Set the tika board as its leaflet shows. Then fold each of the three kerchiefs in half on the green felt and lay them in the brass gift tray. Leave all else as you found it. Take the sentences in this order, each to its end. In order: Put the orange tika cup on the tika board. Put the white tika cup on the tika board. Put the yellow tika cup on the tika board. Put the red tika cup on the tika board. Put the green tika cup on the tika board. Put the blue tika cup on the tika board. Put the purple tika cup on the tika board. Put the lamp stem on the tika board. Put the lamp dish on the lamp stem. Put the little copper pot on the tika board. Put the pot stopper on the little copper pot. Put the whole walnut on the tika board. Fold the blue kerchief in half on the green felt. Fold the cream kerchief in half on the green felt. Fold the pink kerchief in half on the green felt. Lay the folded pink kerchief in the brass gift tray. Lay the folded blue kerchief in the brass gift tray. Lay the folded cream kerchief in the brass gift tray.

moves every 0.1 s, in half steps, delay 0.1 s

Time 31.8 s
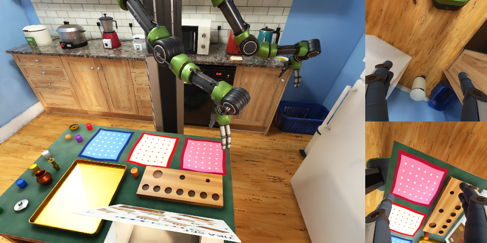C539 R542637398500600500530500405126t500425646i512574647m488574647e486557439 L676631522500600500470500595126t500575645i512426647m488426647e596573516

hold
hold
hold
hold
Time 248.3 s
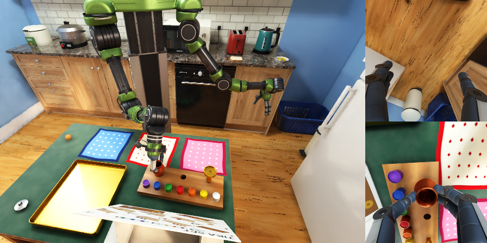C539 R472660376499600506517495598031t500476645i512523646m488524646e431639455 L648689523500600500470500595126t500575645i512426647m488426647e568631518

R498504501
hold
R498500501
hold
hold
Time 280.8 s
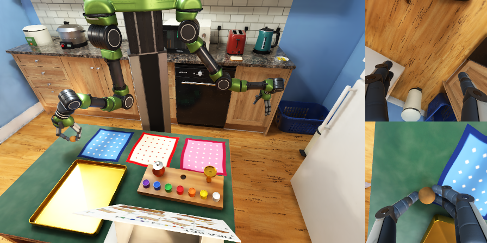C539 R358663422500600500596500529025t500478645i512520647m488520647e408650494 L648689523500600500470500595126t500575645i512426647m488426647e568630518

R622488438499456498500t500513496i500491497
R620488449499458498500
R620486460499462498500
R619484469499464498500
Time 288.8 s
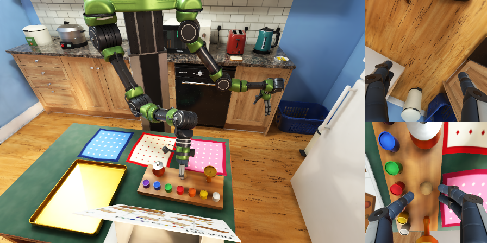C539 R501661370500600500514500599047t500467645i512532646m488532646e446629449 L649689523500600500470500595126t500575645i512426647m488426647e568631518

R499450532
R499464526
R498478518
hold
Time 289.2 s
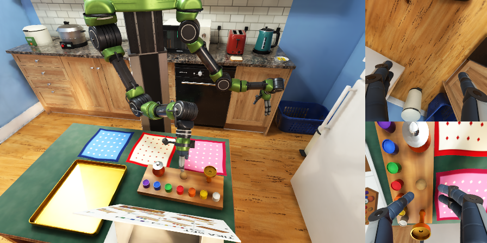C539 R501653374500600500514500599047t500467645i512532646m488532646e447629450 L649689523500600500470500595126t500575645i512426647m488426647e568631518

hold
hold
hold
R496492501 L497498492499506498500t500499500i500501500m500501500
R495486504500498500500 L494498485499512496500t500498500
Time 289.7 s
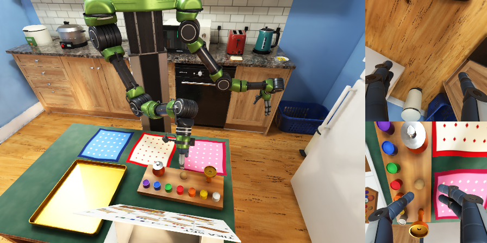C539 R501652375500600500514500599047t500467645i512532646m488532646e447629450 L649689523500600500470500595126t500575645i512426647m488426647e568631518

R494474507t500504500i500497500m500497500 L493496469500522496500t500496501i500503501m500503501
R491466510500496500500t500501500i500499500m500499500 L490496457500528494500t500497500i500503500m500503500
R488464515500496500500t500503500i500498500m500498500 L486492439501538491500t500496501i500504501m500504501
R485466518500494500500t500499500i500500501 L484486427501544491500t500490503i500508502m500508502
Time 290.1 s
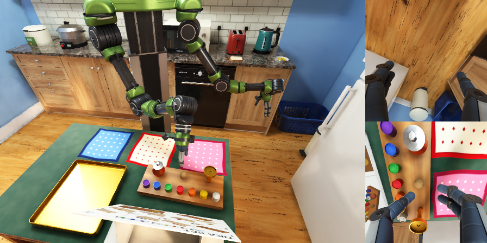C539 R501648376500600500512500599044t500469645i512530646m488531646e447629450 L648688518502600500481501598125t500571646i512429647m488429647e565633517

R484474521500494500500 L480480416500548489500t500499500i500500499m500500499
R480484522500492500500t500500501m500500501 L477472410500548489500t500493501i500505501m500505501
R479490523500492500500 L473464405500548489500t500503498i500499499m500499499
R477494524500490500500t500501500i500498499 L470458402501548491500t500499500i500501500m500501500
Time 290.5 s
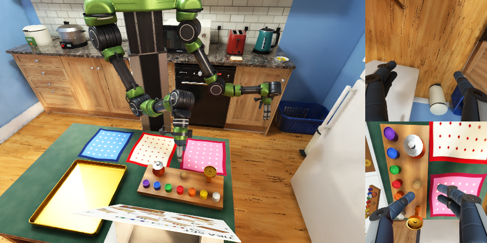C539 R499645379500600500509500600044t500469645i512530647m488530646e447630451 L646686507507600499504500600116t500566647i512433648m488433648e558637513

R475494524500490500500i500499500m500499500 L465452400499550492500t500490502i500509502m500509502
R471496526502490499500i500499500 L462448399499550492500t500498499i500502499m500502499
R470496528502488499500 L457444396499550492500i500501499m500501499
R468498529500488500500t500501500i500499500m500498500 L452442394501550491500t500503497i500499498m500499498
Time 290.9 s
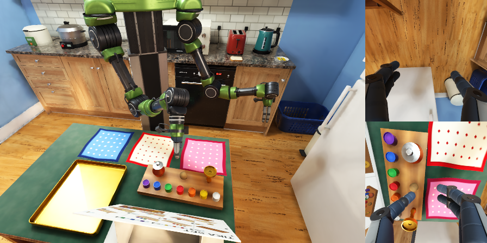C539 R495644383500600500503500600043t500470645i512529647m488530647e444633453 L640678489512599497534499594105t500561647i512438648m488438648e551640509

R466498530500486500500 L446438394501550491500t500499499i500502499m500502499
R464498530500486500500 L441436394499548492500t500496499i500503499m500503499
R461496532500486500500i500499500 L437434393500548494500t500495500i500504500m500504500
R459496532500486500500m500499500 L431436395500548494500t500496501
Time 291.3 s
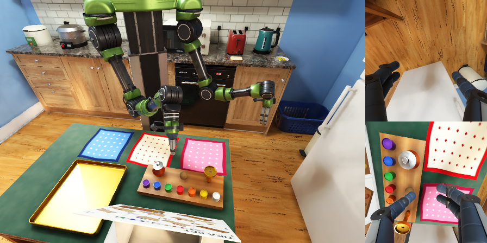C539 R489644387500600500495500600041t500471645i512529647m488528647e440636457 L632668471515599493558496582103t500560645i512440647m488440647e545641505

R457498533500486500500t500501500i500499500 L426436397500550494500t500486501i500511501m500511501
R456498536500484500500 L422436399500550494500t500495500i500505500m500505500
R454498536500482500500t500501500i500499500 L416438401500550496500i500504500m500504500
R450498538500482500500m500499500 L413440402500548496500t500498500i500503500m500503500
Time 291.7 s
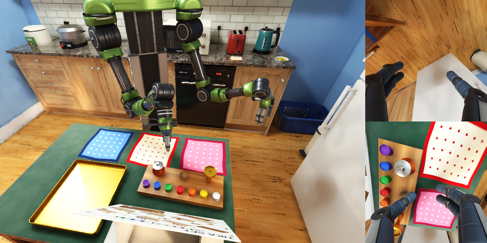C539 R483644393500600500487500599039t500471645i512528647m488527647e435640461 L621658454517598490578494563087t500551646i512447647m488447647e540642501

R448498538500482500500t500501500i500499500 L406444407501548497500t500500499i500502500m500502500
R448498538500482500500 L403448410501550497500t500496500i500503500m500503500
R450498538500482500500t500501500i500499500 L399452416501550497500t500488500i500509500m500509500
R455500534502484499500 L396458421503550497500t500497500i500504500m500504500
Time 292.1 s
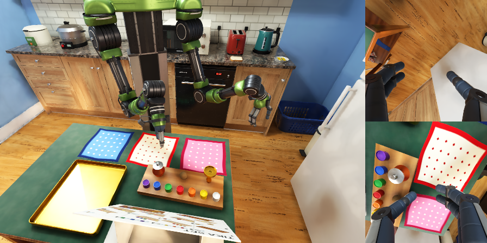C539 R475643398500600499477501597038t500472645i512527647m488527647e429643466 L606650439515598486591491540083t500550646i512450647m488450647e536642497

R463500527503486501500 L394464426503548497500t500498500i500501500m500501500
R473500520501490502500 L391472431504548499500t500496500i500504500m500504500
R484500514 L389480437504550499500t500500499i500502500m500502500
L387486442504550499500t500499500i500503500m500503500
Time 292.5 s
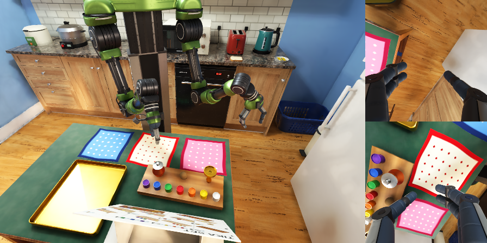C539 R470644402500600500470500595037t500473645i512527647m488527647e425645469 L590645427513598485598489514071t500543646i512455647m488455647e531642494

R495498504 L387492448504550499500t500498500
L385496455504548500500t500492500i500504500m500504500
L385498461504548500500t500499500i500501500m500501500
L388498467506550500500t500493499i500507499m500507499
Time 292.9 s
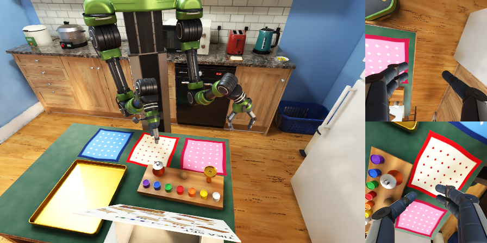C539 R469644403500600500470500595037t500473645i512527647m488527647e424646470 L571643419509598484598488486065t500539646i512458647m488458647e525643493

L387498471506550500500t500499500i500503500m500503500
L389498477506550500500t500495500i500503500m500503500
L391500483507550502500t500488498i500508499m500508499
L393498488507550502500t500498500i500505500m500505500
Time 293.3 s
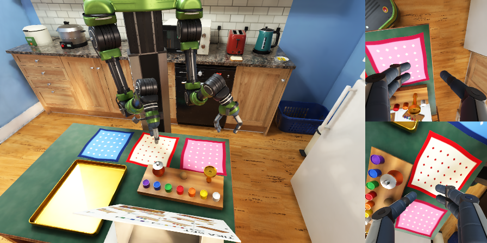C539 R469643403500600500470500595037t500473645i512527647m488527647e424646470 L554643414506599486591489460057t500536645i512461647m488461647e519644494

L397498493509550501500t500498500i500502500m500502500
L399498499508550499500t500502501i500503500m500503500
L405498503508548499500t500497500i500502500m500502500
L408500506509548501500t500498500i500503500m500503500
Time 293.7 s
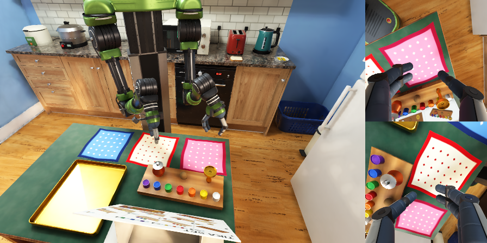C539 R469644403500600500470500595037t500473645i512527647m488527647e424646470 L537643412503599490576491436048t500532645i512467646m488467646e515645495

L412500511511548500500t500497500i500503500m500503500
L418498513511550500500t500491498i500507499m500507499
L427498516509548501500t500499500i500501500m500501500
L435498515509544501500t500494499i500505499m500505499
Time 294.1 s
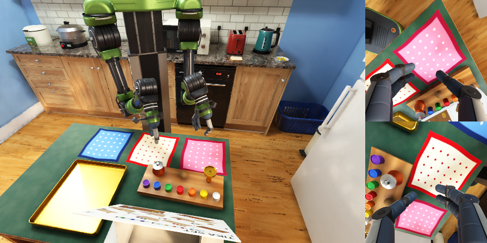C539 R469643403500600500470500595037t500473645i512527647m488527647e424646470 L523643414501600495556495417037t500526644i512471646m488471646e512645496

L448498515507538502500t500502502i500502501m500502501
L458498513506532500500t500499500i500502500m500502500
L468498512504524500500t500502501i500501501m500501501
L476500511504518500500
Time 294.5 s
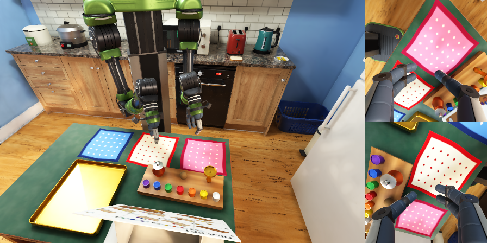C539 R469643403500600500470500595037t500473645i512527647m488527647e424646470 L515643416500600499538499407035t500526645i512473646m488473646e511645497

hold
Lt500501500
hold
hold
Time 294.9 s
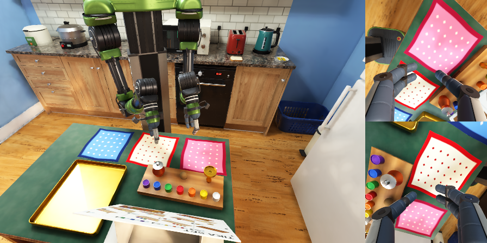C539 R469643403500600500470500595037t500473645i512527647m488527647e424646470 L513643417500600500532500405036t500527645i512474647m488474647e510646497

hold
hold
L499498503
R501500502 L499496503
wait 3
B500500499
B496496492
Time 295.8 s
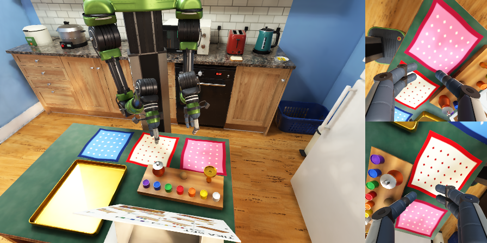C539 R469644403500600500470500595037t500473645i512527647m488527647e424646470 L513643417500600500532500405036t500527645i512474647m488474647e510645497

B490489479
L495498504 B483482463
B477476450
B471471439
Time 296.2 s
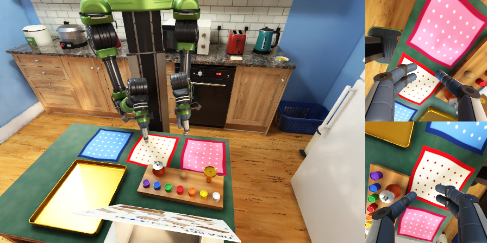C539 R453644405499600500477500597037t500473645i512527647m488527647e416646474 L498643416499600501525501403036t500527645i512474647m488474647e503646496

B467468432
B465466428
B466467429
B468469432
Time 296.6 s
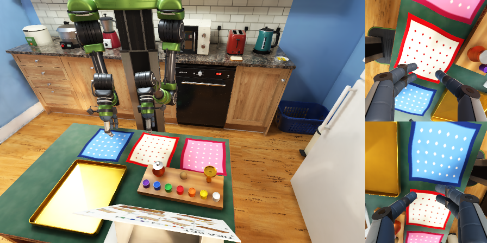C539 R416644416500600500495500600037t500473645i512527647m488527647e389646492 L461643419500600501507501400036t500527645i512474647m488474647e480646497

B472472439
R506498500500500500500 B477476449
B483482463
B489489477
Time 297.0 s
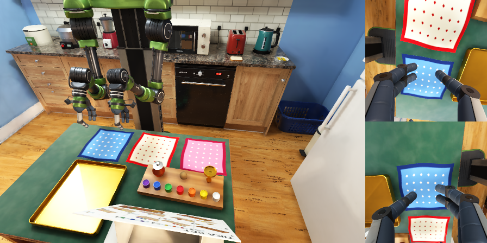C539 R377644435500600500515500599037t500473645i512527647m488527647e369646513 L423643429501600500487500401036t500527645i512474647m488474647e458646501

hold
hold
R504500498
hold
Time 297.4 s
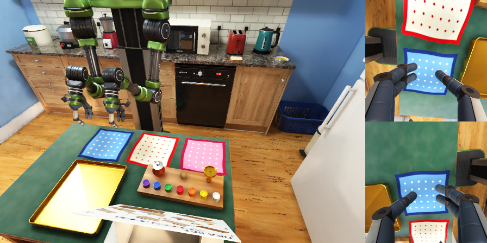C539 R374644438500600500517500599037t500473645i512527647m488527647e365645518 L419643430500600500485501401036t500527645i512474647m488474647e454646502

hold
hold
hold
hold
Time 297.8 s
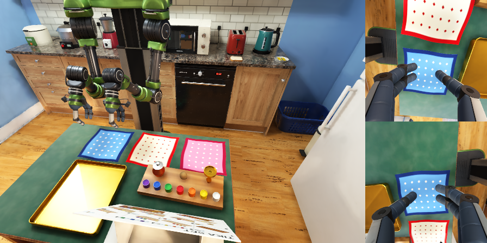C539 R374643438500600500517500598037t500473645i512527647m488527647e365646518 L419643430500600500485500401036t500527645i512474647m488474647e454646502

hold
E504500
E524501
E555503
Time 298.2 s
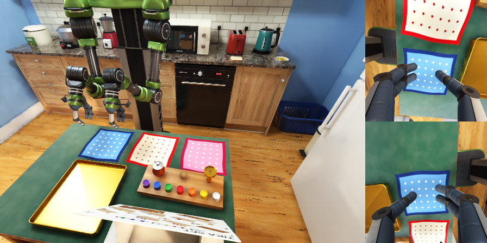C539 R374644438500600500517500599037t500473645i512527647m488527647e365646518 L419643430500600500485501401036t500527645i512474647m488474647e454646502

E588505
E610506
E614506
E598505
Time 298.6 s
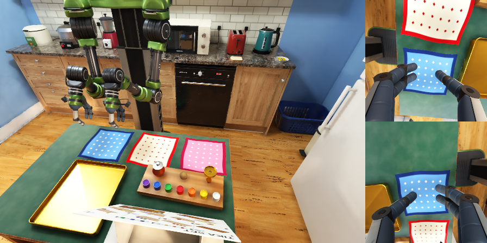C539 R374644438500600500517500599037t500473645i512527647m488527647e365646518 L419643430500600500485500401036t500527645i512474647m488474647e454646502

E565503
hold
hold
hold
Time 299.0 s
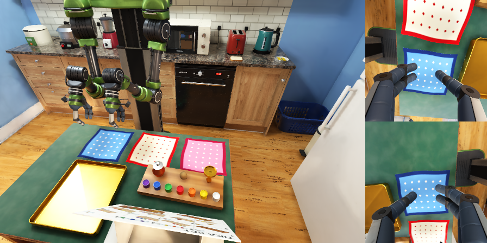C539 R374644438500600500517500599037t500473645i512527647m488527647e365646518 L419643430500600500485500401036t500527645i512474647m488474647e454646502

hold
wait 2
R498512500 L500512500
R496528499 L498528498
R493550497 L497550494
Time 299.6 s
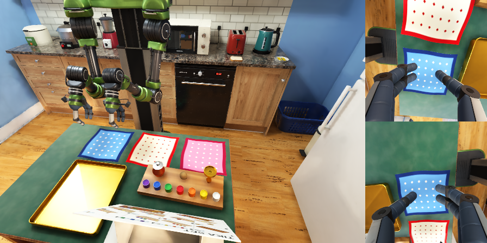C539 R374644438500600500517500599037t500473645i512527647m488527647e365646518 L419643430500600500485500401036t500527645i512474647m488474647e454646503

R491568495502500500500 L497568492502502500500
R489582494 L496582489
R488590492 L496590489
R489588494500498500500 L496590489500502500500
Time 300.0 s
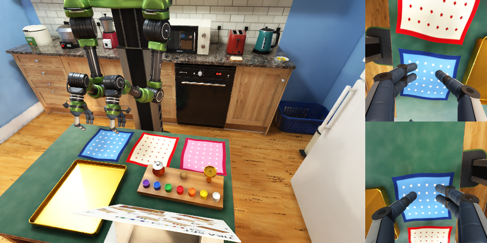C539 R373652437500600501517499598037t500473645i512527647m488527647e363647523 L418651429500600501484501401036t500527645i512474647m488474647e456647506

R493580495 L497582492
R496568499 L499570496
R498558500500500500500 L500558498
R498548500 L500550500
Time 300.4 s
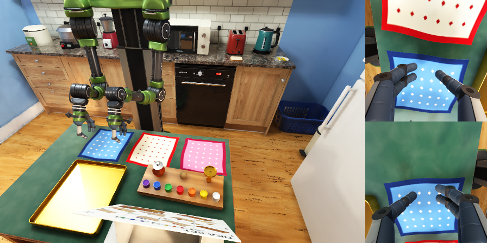C539 R371665436500600502517498599037t500473645i512527647m488527647e362648529 L418665427501600502483502401036t500527645i512474647m488474647e459648511

R500542502 L500542502
R500534502 L500534502
R500524502 L500526502
R500516502 L500516502
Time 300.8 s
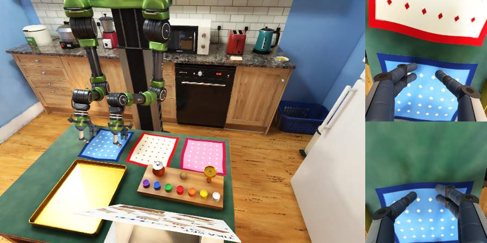C539 R371674436500600502517498599037t500473645i512527647m488527647e361649532 L418674427500600502483502401036t500527645i512474647m488474647e460649513

L500508502
hold
hold
hold
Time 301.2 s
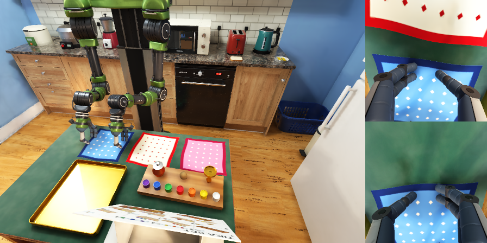C539 R371676436500600502517498599037t500473645i512527647m488527647e361649533 L418676427500600501483501401036t500527645i512474647m488474647e461649514

R500500502 L500502502
R500502502
R500504502 L500504502
R500504502 L500504502
R500504502 L500504502
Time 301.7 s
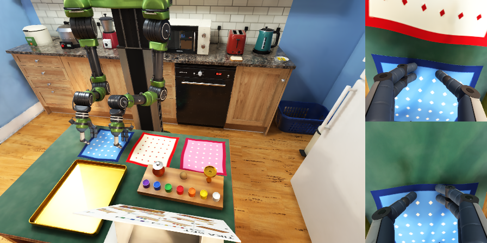C539 R371677436500600502517498599037t500473645i512527647m488527647e361649533 L418677427500600501483501401036t500527645i512474647m488474647e461649514

R500504500 L500504502
hold
hold
hold
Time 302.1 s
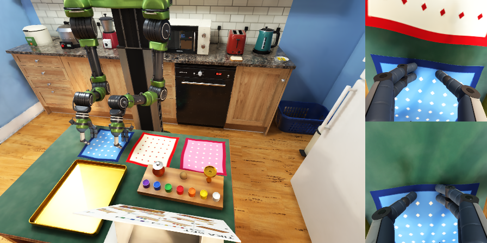C539 R371677436500600501517499599036t500473645i512527647m488527647e361649533 L418677427500600501483501401036t500527645i512474647m488474647e461649515

Rt500502499i500497499m500497499 Lt500498499i500502499m500502499
Rt500507498i500494498m500493498 Lt500494499i500506499m500506499
Rt500512497i500490498m500490498 Lt500489497i500509498m500509498
Rt500512497i500491498m500491498 Lt500488497i500510498m500509498
R501500504t500514496i500489497m500489497 Lt500485496i500512497m500511497
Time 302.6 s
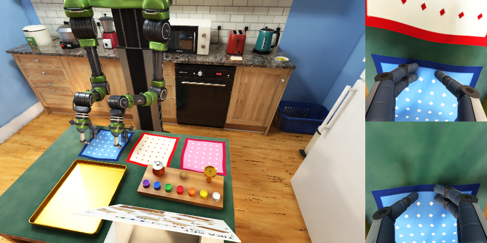C539 R371678435500600501517499599026t500478644i512522645m488521645e361649533 L417678427500600501483501401028t500523644i512478646m488479646e461649515

Rt500508498i500491498m500492498 Lt500491498
Rm500495499 L500498500t500499501i500503500m500502500
Rt500489505i500507503m500508503 Lt500510504i500493503m500493503
Rt500490505i500507504m500507504 Lt500508504i500494503m500493503
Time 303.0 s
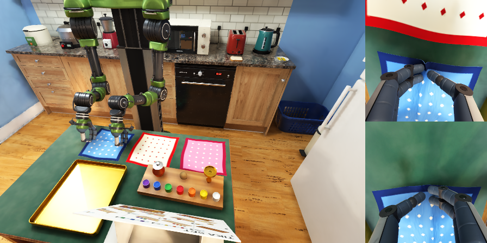C539 R371678436500600502517498599004t500490641i512511643m488511643e361649533 L418678427500600501483502401006t500511641i512488644m488488643e461649515

Ri500506503 Lm500495502
Rt500499501i500501501m500500501 Lt500500501i500500501m500501500
Rt500507498i500495499m500495499 Lt500494498i500505499m500506499
Rt500512496i500491497m500491497 Lt500488496i500510497m500510497
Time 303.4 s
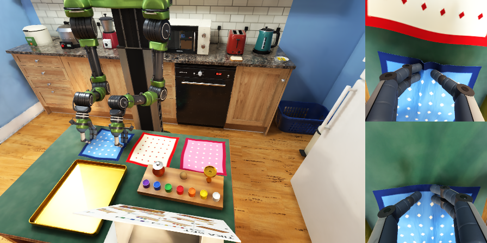C539 R371677436500600501517499599017t500482645i512517646m488517646e361649533 L417677427500600501483501401017t500517645i512483646m488482646e461649515

Lt500489496m500509497
Rt500505499i500495499m500495499 Lt500505502i500497501m500497501
Rt500491504i500506503m500506503
Rm500507503 Lt500510504
